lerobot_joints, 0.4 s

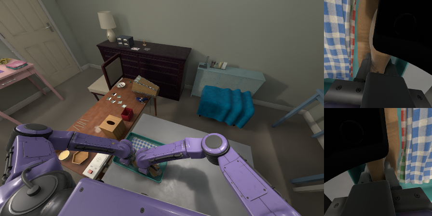R joints 71 -16 58 80 -85 -73 44, 271 144 20, 0 -1 -100, 99 -14 0, 31. L joints 70 69 57 124 -114 -64 -9, 289 266 21, 0 0 -100, -99 13 0, 32. Torso joints 841. Base. Camera 126 19 795, 64 15 -75, 23 -97 0
{"right_j1.pos": 71.2, "right_j2.pos": -16.0, "right_j3.pos": 57.7, "right_j4.pos": 80.5, "right_j5.pos": -85.0, "right_j6.pos": -72.9, "right_j7.pos": 44.1, "right_grip.pos": 33, "left_j1.pos": 70.3, "left_j2.pos": 68.6, "left_j3.pos": 56.6, "left_j4.pos": 124.2, "left_j5.pos": -113.7, "left_j6.pos": -64.5, "left_j7.pos": -8.8, "left_grip.pos": 34, "t1.pos": 841.5, "forward.pos": 0.0, "left.pos": 0.0, "turn_left.pos": 0.0}

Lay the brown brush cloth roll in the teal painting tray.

{"right_j1.pos": 71.3, "right_j2.pos": -15.9, "right_j3.pos": 57.7, "right_j4.pos": 80.6, "right_j5.pos": -85.0, "right_j6.pos": -72.9, "right_j7.pos": 44.1, "right_grip.pos": 40, "left_j1.pos": 70.3, "left_j2.pos": 68.6, "left_j3.pos": 56.6, "left_j4.pos": 124.2, "left_j5.pos": -113.7, "left_j6.pos": -64.4, "left_j7.pos": -8.8, "left_grip.pos": 41, "t1.pos": 841.5, "forward.pos": 0.1, "left.pos": 0.0, "turn_left.pos": 0.0}
